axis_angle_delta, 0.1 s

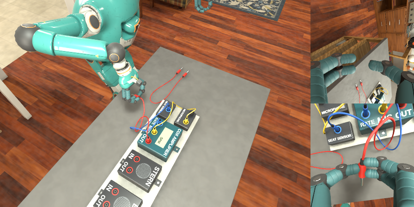R 460 -403 128, 34 3 -94, -16 -98 -9, 6, tips 0 -12 129, 12 10 130, -12 11 130. L 485 280 200, 67 -18 -72, 65 -32 68, 21, tips 0 20 130, 12 -19 131, -12 -19 131. Base. Camera 797 -849 849, -29 51 -81, 86 51 1

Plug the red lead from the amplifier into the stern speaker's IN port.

right position: 1.9 -4.0 1.7; rotation: -0.08 -0.99 0.13 11.5; gripper: 0.0; thumb: 0.0 1.9 -1.3; index: 0.0 -1.6 -1.0; middle: 0.0 -1.7 -1.0
left position: 0.0 0.0 0.0; rotation: 0.61 0.76 0.24 0.1; gripper: 2.1; thumb: 0.0 0.0 0.0; index: 0.0 0.0 0.0; middle: 0.0 0.0 0.0
base: 0.0 0.0 0.0
